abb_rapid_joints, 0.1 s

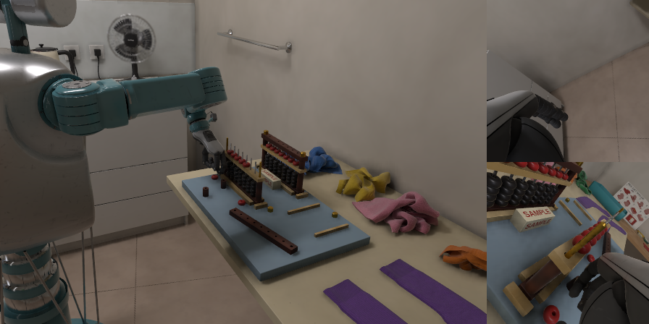R joints 104 19 -118 80 89 -100 164, 518 -216 852, 0 0 -100, -25 -97 0, 22, tips 16 21 107, 17 72 107, 6 44 74. L joints -24 45 20 144 39 -80 26, 317 345 825, -14 0 -99, -99 0 14, 96, tips 15 12 123, 21 -106 124, 4 -106 125. Torso joints 258. Base. Camera -330 -959 1385, 74 54 -40, 61 -79 4
T_ROB_R: MoveAbsJ [103.5,18.7,-117.9,80.3,88.7,-100.0,164.3], vmax, fine, tool0;
T_ROB_R: g_MoveTo 21.6;
T_ROB_R: Set_thumb [16.4,21.3,106.6];
T_ROB_R: Set_index [16.9,71.9,107.3];
T_ROB_R: Set_middle [6.5,43.9,74.0];
T_ROB_L: MoveAbsJ [-24.4,45.2,20.4,143.7,38.6,-80.1,25.8], vmax, fine, tool0;
T_ROB_L: g_MoveTo 96.0;
T_ROB_L: Set_thumb [15.1,12.0,123.1];
T_ROB_L: Set_index [21.2,-105.6,124.2];
T_ROB_L: Set_middle [4.1,-106.2,125.3];
Set_torso [258.4];
Set_base [0.0,0.0,0.0];

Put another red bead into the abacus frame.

T_ROB_R: MoveAbsJ [102.1,18.4,-118.2,79.6,87.6,-99.0,164.4], vmax, fine, tool0;
T_ROB_R: g_MoveTo 21.7;
T_ROB_R: Set_thumb [16.5,20.9,106.6];
T_ROB_R: Set_index [16.6,72.6,107.2];
T_ROB_R: Set_middle [6.5,43.6,73.7];
